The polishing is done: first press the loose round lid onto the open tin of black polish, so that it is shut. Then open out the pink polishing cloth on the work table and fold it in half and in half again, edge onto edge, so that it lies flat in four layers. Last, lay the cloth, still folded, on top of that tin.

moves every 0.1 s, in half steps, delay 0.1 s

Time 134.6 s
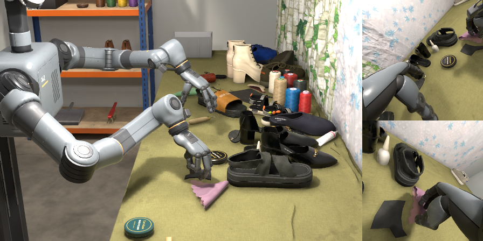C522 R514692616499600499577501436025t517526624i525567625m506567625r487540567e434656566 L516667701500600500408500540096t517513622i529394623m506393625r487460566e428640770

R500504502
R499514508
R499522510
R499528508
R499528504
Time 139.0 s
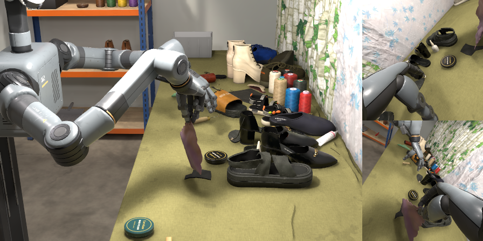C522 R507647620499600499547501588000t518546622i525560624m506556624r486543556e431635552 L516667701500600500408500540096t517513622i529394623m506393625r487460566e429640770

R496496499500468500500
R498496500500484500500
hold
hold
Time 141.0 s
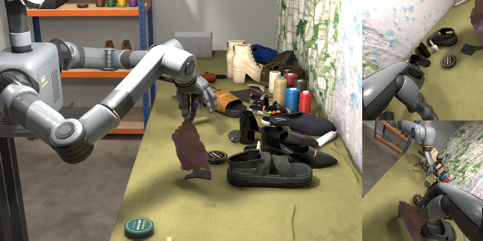C522 R507646620499600499534501594000t518546622i525560624m506556624r486543556e433635553 L516667701500600500408500540096t517513622i529394623m506393625r487460566e429641770

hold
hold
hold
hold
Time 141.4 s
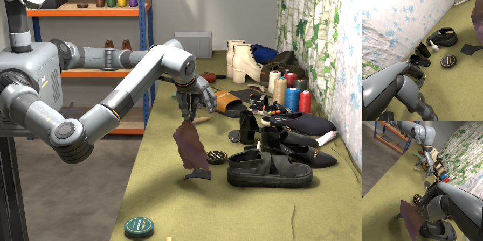C522 R507646620499600499534501594000t518546622i525560624m506556624r486543556e433635553 L516667701500600500408500540096t517513622i529394623m506393625r487460566e429641770

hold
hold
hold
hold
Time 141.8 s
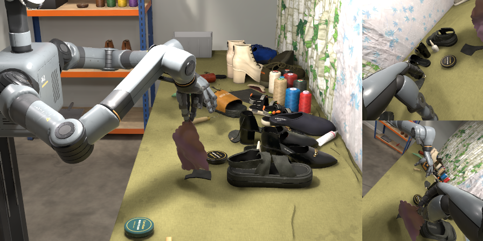C522 R507646620499600499534501594000t518546622i525560624m506556624r486543556e433635553 L516667701500600500408500540096t517513622i529394623m506393625r487460566e429641770

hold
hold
R497512492
R494526483
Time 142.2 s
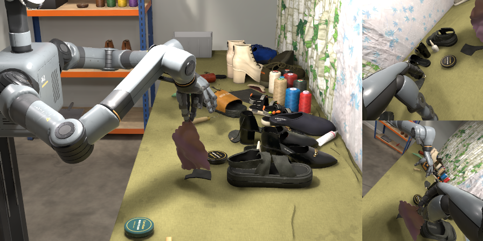C522 R506648618499600499534501594000t518546622i525560624m506556624r486543556e433635553 L516667701500600500408500540096t517513622i529394623m506393625r487460566e429641770

R490540468
R486552454500502500500
R480560441500504500500
R477564430500506500500
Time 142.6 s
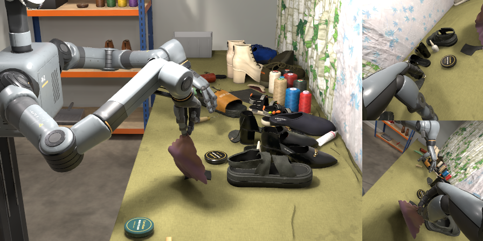C522 R503658609499600499535501594000t518545622i525560624m506556624r486543556e424640547 L516667701500600500408500540096t517513622i529394623m506393625r487460566e428641770

R476568426500506500500
R476568424500508500500
R476566424500508500500
R476564426500506500500e441502474
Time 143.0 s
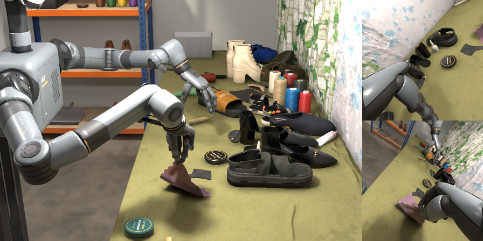C522 R498673593500600500541500591000t518545622i525560624m506556624r486543556e410644540 L516667701500600500408500540096t517513622i529394623m506393625r487460566e429641770

R477562430500506500500
R479560433500506500500
R479558435
R480554439500502500500
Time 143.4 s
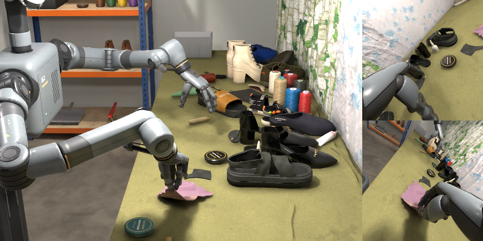C522 R493687577500600500544500590000t518545622i525560624m506556624r486543556e399645536 L516667701500600500408500540096t517513622i529394623m506393625r487460566e429641770

R483550445
R486542452m500487493
R488528466t501515492i499492497m500493496r500499502
R493516479t499496499i500500499m500503499r500499505
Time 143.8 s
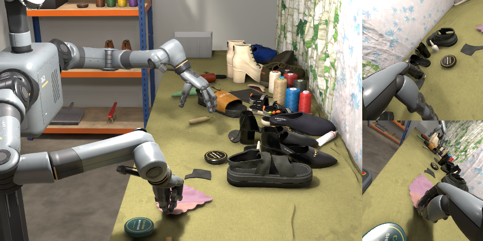C522 R490696567500600500545500589000t518545622i525560624m506556624r486542557e394646535 L516667701500600500408500540096t517513622i529394623m506393625r487460566e429641770

R497508490t499483502i501506501m500511501r500498509
Rt498480502i501508501m500512501r500499508
Rt499482502m500510501
Rt499492501i500503501m500504501
